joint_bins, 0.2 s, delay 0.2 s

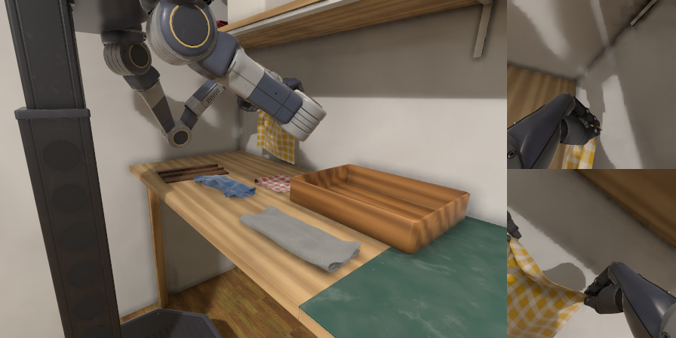R joints 6 61 -68 87 -8 -66 63, 629 79 1039, 63 13 -77, 75 16 64, 0, tips 14 39 125, 21 49 125, 4 48 125, -13 47 122, -28 49 109. L joints 23 39 -27 101 -12 -88 130, 628 294 1037, 91 -17 -37, 0 -90 44, 0, tips 16 -39 126, 22 -51 126, 3 -47 126, -13 -47 122, -28 -49 109. Torso joints 554. Base. Camera -116 -705 1070, 56 78 -27, 81 -58 1

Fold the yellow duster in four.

128 128 128 128 128 128 128 0 128 128 128 128 128 128 128 128 128 128 128 128 128 128 128 128 128 128 128 128 128 128 0 128 128 128 128 128 128 128 128 128 128 128 128 128 128 128 128 128 128 128
